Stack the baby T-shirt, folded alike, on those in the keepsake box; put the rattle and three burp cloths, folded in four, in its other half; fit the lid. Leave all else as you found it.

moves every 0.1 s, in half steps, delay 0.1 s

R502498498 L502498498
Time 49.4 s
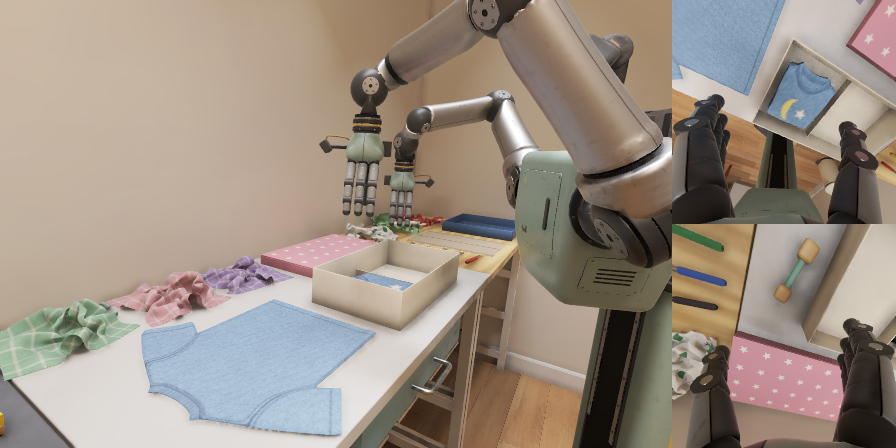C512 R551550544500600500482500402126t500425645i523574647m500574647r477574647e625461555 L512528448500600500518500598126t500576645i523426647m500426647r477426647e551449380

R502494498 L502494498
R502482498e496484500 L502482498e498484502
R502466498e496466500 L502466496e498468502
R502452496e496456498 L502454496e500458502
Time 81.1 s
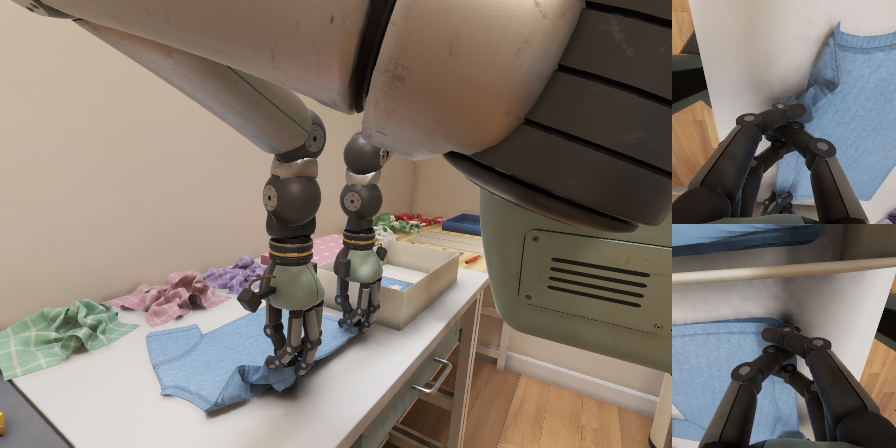C512 R510580417501600500583499444000t500506641i523486639m500517652r477485639e548467464 L484575372501600499417501556000t500493640i523514639m500480651r477514639e447467321

R502500498 L502500498
hold
hold
R502498498
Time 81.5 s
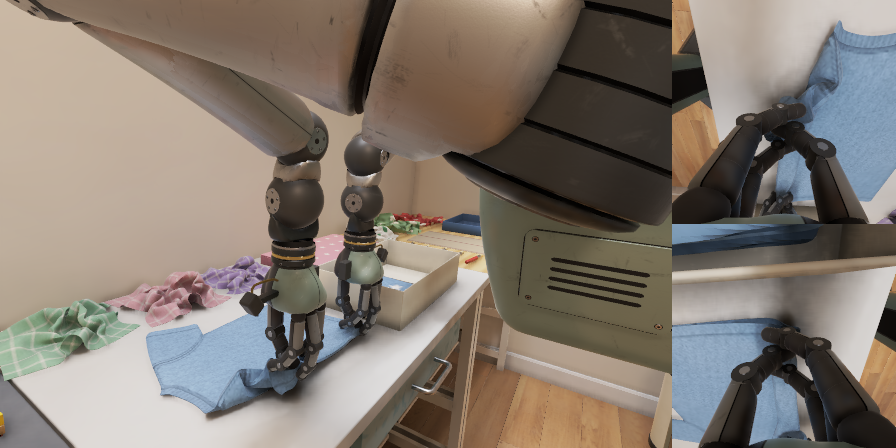C512 R510581416501600500583499444000t500505641i523486639m500517652r477485639e548467464 L485576372500600500417500556000t500494640i523514639m500480651r477514639e447467321

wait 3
L504500496
R504500498 L509500495
R506500497 L513502491
R506500497 L515504489
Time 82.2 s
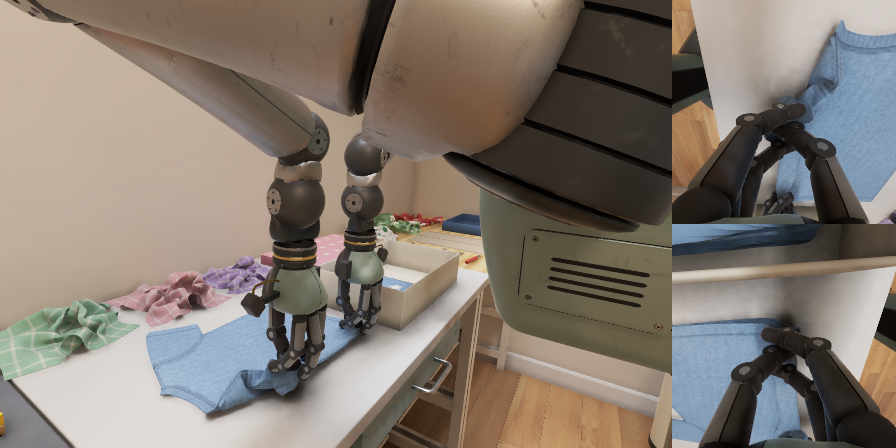C512 R510581416501600500583499444000t500506641i523486639m500517652r477485639e548467464 L486576372500600500417500556000t500493640i523514639m500480651r477514639e447468321

R506502497 L517506486
R506504497 L519506486
R507502495 L519508486
R507502495 L519510488
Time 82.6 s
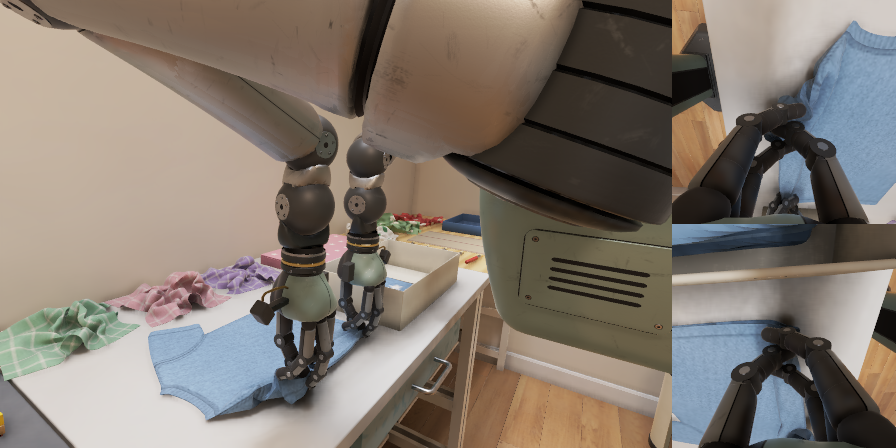C512 R512581416501600500583499444000t500505641i523486639m500517652r477485639e548468465 L489577369500600500417500556000t500494640i523514639m500480651r477514639e447469322

R506504497 L517514488e501506510
R506504497 L517514488
R504502496 L515512489
R504502496 L511512491
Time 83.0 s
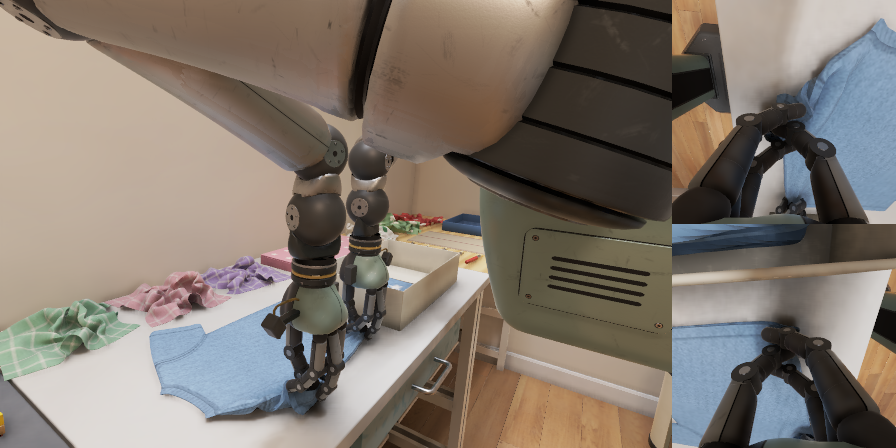C512 R513582415501600500583499444000t500505641i523486639m500517652r477485639e547468465 L493580367501600500417501556000t500494640i523514639m500480651r477514639e447470324

R504502496 L509510493
L506508497
hold
R502502498 L502500498
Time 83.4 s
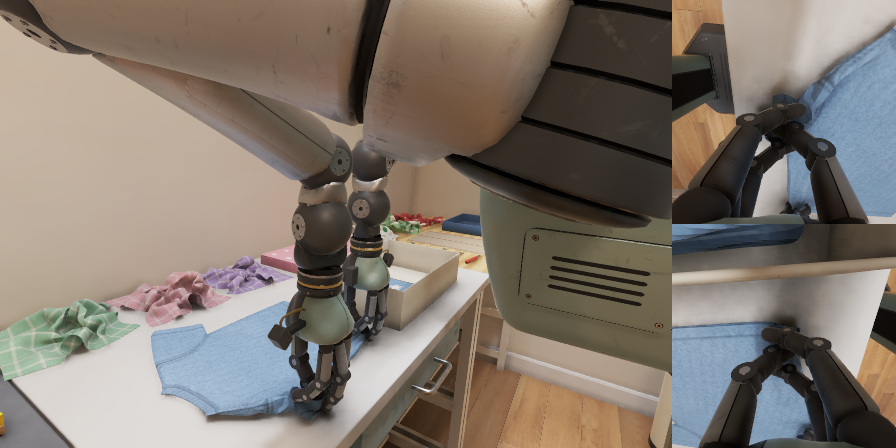C512 R513583415501600500583499444000t500506641i523486639m500517652r477485639e547469465 L495583365501600500417501556000t500493640i523514639m500480651r477514639e447472325

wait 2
Rm500471488r500501500 Lm500531487
Rt500507495i500510504m500477490r500510504 Lt500495496i500490504m500522491r500490504
R502502498t500487501i500528507m500498496r500528507 Lt500515502i500471507m500503495r500471507
Rt500468504i500539507m500509495r500539507 Lt500535506i500460507m500490496r500460507
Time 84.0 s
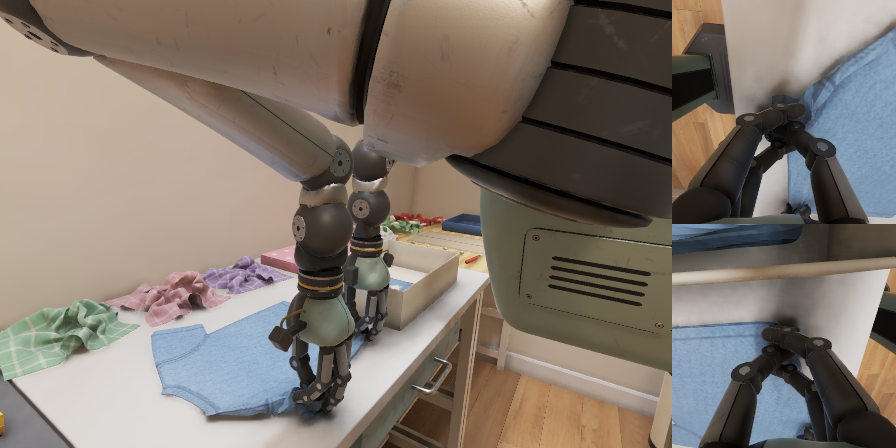C512 R513583415501600500583499444000t500505641i523488640m500517652r477488640e547469465 L495583365501600500417501556000t500494641i523512640m500480651r477512640e447472325

R502500498t500466505m500512496 Lt500535504i500468504m500488496r500468504
Rt500461507i500492499m500485496r500492499 Lt500542506i500509499m500512497r500509499
Rt500470504i500475495m500473494r500476495 Lt500528503i500526495m500524495r500525495
Rt500498499i500467492m500465492r500468492 Lt500501499i500534492m500538492r500533492
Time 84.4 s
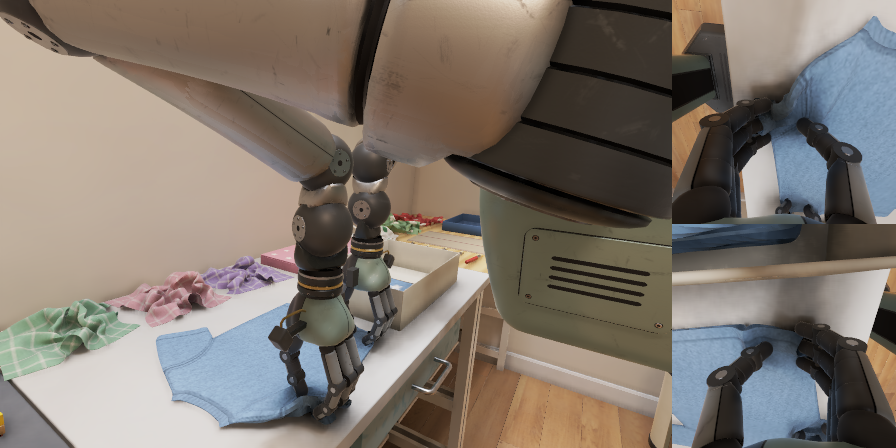C512 R513583414501600500583499444031t500473647i523519647m500521647r477519647e547469465 L495583365501600500417501556036t500530648i523480647m500476646r477481647e447472325

Rt500512494i500482496m500481496r500482496 L502500498t500486494i500518495m500524496r500518496
R502500498t500508495i500495500m500494500r500495501 L502500496t500492495i500505500m500510500r500505500
R504500496t500499497i500504503m500503503r500503503 L504500496t500499497i500497503m500499502r500497503
R507498495t500492500i500505503m500505503r500505503 L507498495t500506499i500495503m500496502r500495503
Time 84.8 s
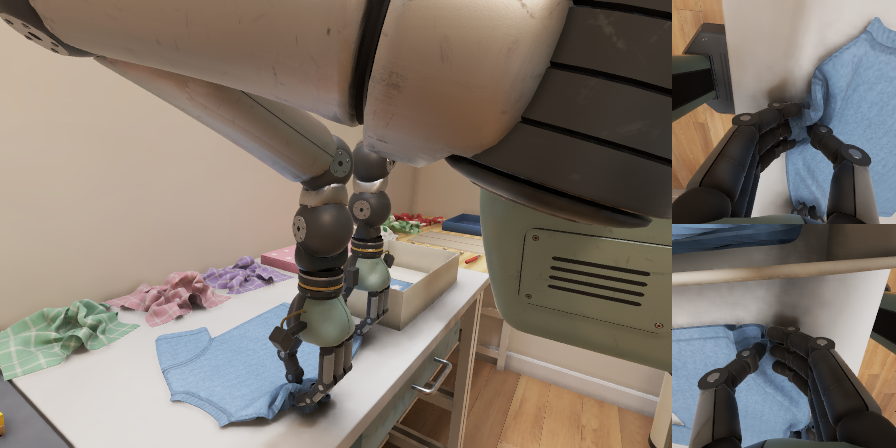C512 R513583415501600500583499444003t500471645i523491642m500491642r477491642e547469465 L495583365501600500417501556006t500531645i523509641m500508642r477509642e447472325

R507498495t500491500i500505502m500505502r500505502 L507498495t500508500i500495502m500496502r500495502
R504500496t500492501i500504502m500504502r500504502 L507500495t500508500i500496502m500497502r500496502
R504500496t500493500 L507500495t500507501i500497502m500497502r500497502
R506500497t500495500i500502501m500502501r500502501 L506500497r500497501
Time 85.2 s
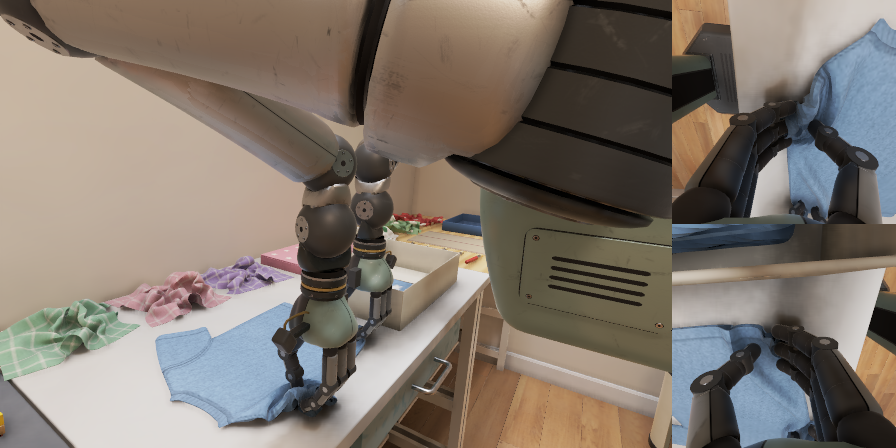C512 R515583414501600500583499444018t500461645i523497645m500497645r477497645e547469465 L496583364501600500417501556018t500539644i523503645m500503645r477504645e447473326

R507498495t500496500e498494496 L506498497t500504500i500498501r500498501
R507498495t500497500 L507498495
R507498495t500497500i500501500m500501500 L507498495m500499500
R506500497r500501501 L507500495t500502500
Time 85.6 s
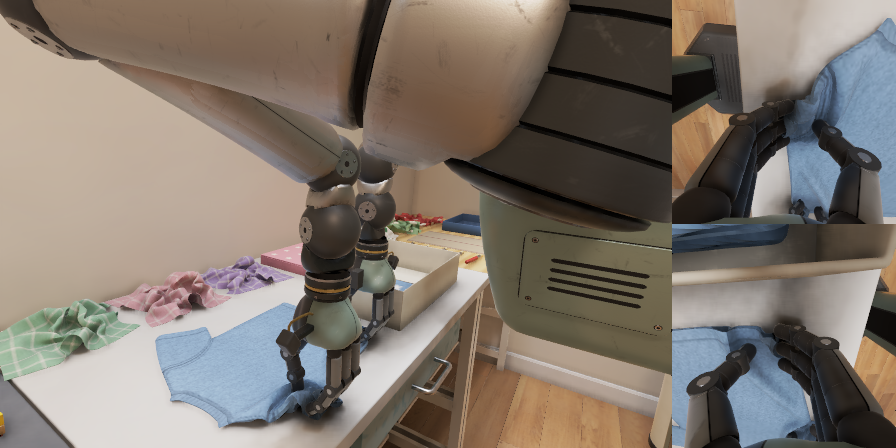C512 R516583413501600500583499444023t500458645i523498646m500498646r477498646e547468464 L497583364501600500417501556024t500543645i523502646m500502646r477502646e447473326

R504500496i500501501 L507500495
R504500496 L505500494r500499500
R505498494m500501501r500501500 L504500496
R504498496t500499500 L504500496
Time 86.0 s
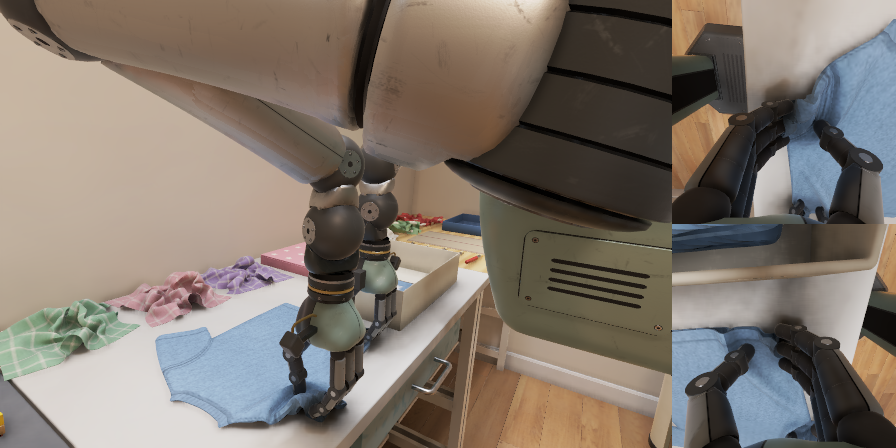C512 R516583412501600500583499444025t500456645i523499647m500499646r477499647e547469464 L498583363501600500417501556026t500544645i523501646m500501646r477501646e447473326

hold
R502500498
Li500499500
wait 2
R502494498 L502494498t500501500
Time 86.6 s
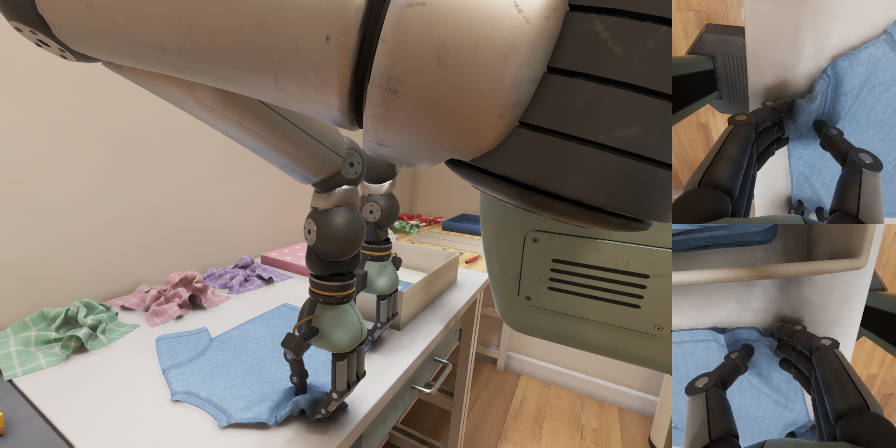C512 R517583412501600500583499444027t500456645i523500647m500500647r477499646e547469464 L499583363501600500417501556026t500544645i523501646m500501646r477501646e447473327

R502490498 L502488498
R500486500 L502482498
R500480500 L502478498
R502476498 L502474498t500482500i500480500m500480500r500480500
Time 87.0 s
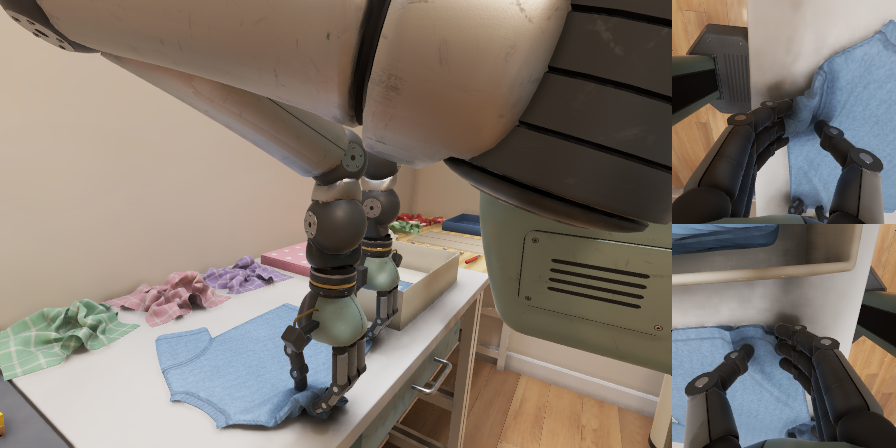C512 R517581412501600500583499444027t500455645i523500647m500500647r477499646e547467464 L499581362501600500417500556027t500545645i523500646m500501646r477501646e447472326

R502474498t500513501i500512501m500512501r500512501 L502470498t500485500i500474501m500474501r500473501
R502474498t500516500i500524500m500523500r500523500 L502472498t500490499i500479500m500478500r500478500
R500478498t500513500i500521500r500520500 L502474500i500484500m500483500r500483500
R500484500i500517499m500517499r500518499 L502480498t500499500e506480497
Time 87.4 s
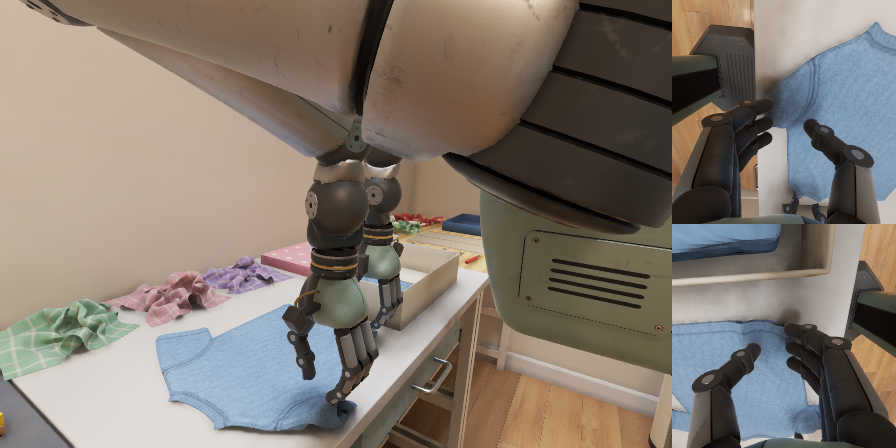C512 R517576412501600500583499444030t500466645i523514647m500514647r477513647e550464464 L499575362501600500417501556037t500532645i523478647m500478646r477478646e448467324

R500488500i500511500m500511500r500511500 L500488498i500494500
hold
L502498500
hold
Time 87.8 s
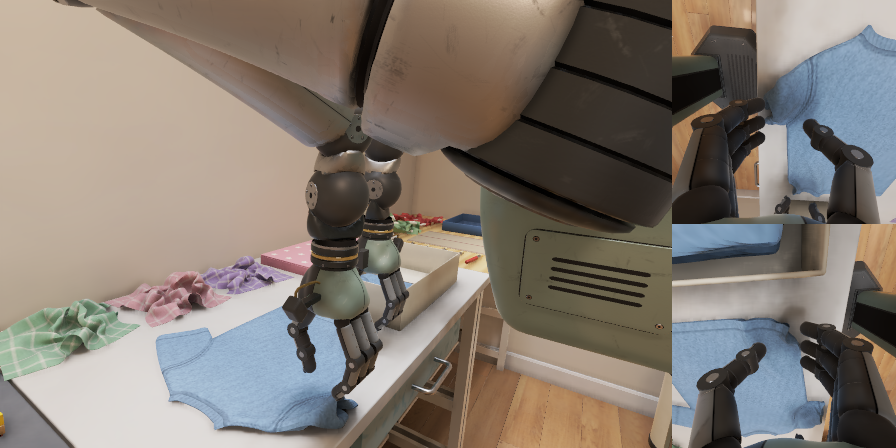C512 R517574412501600500583499444040t500470645i523527647m500527647r477527646e550462464 L499572362501600500417501556044t500532645i523470647m500470646r477470646e449464323

R502498498r500501500
Lr500499501
Lt500507502i500490502m500494502r500489503
Lt500521504i500469502m500480503r500471503
Lt500535502i500447494m500466502r500446493
Lt500534499i500443483m500464498r500447486
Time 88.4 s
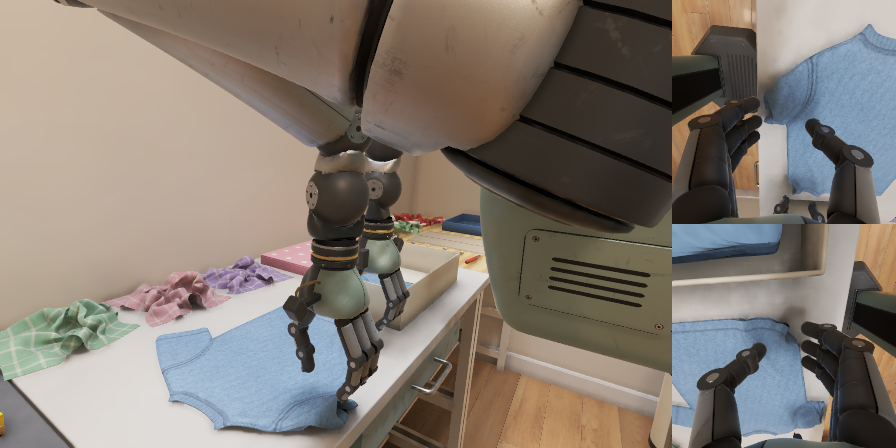C512 R517574412501600500583499444040t500470645i523528647m500528647r477528646e550462464 L499572363501600500417501556058t500538647i523458649m500463649r477458650e449464323

Lt500528496i500464485r500464485
Li500481488m500488497r500484490
Li500490493r500493495
Lt500502499i500493494r500496496
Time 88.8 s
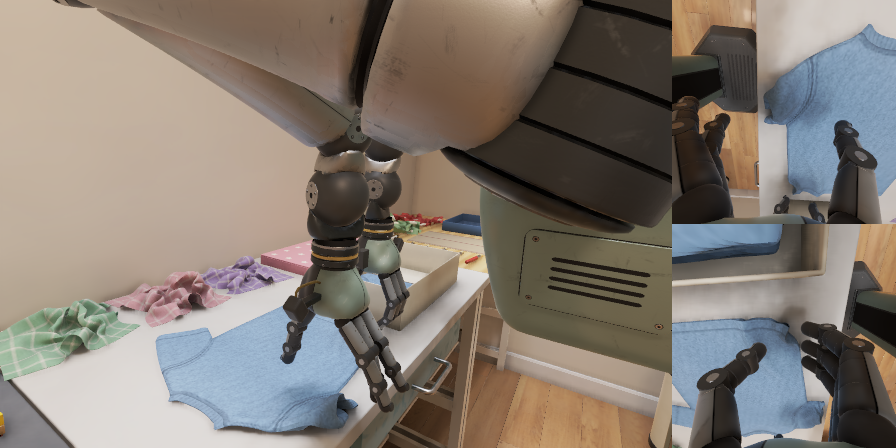C512 R517574412501600500583499444040t500470645i523528647m500528647r477528646e550462464 L499572363501600500417501556126t500573646i523404635m500428647r477405636e449464323

Rr500501500
Rt500494502i500511502m500507502r500510502 Lr500494495
Rt500479504i500531502m500522503r500531503
Rt500464502i500560491m500536501r500560491
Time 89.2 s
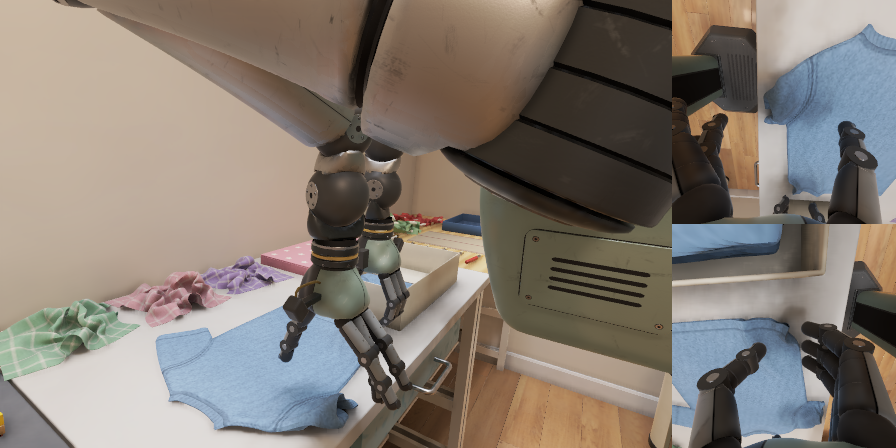C512 R517574412501600500583499444042t500469646i523530648m500529647r477530647e550462464 L499572363501600500417501556126t500575645i523398629m500426647r477401632e449464323

Rt500464499i500555486m500537498r500555486
Rt500471495i500536485m500526496r500536485
Rt500483496i500514492r500516490
Ri500511491r500511492
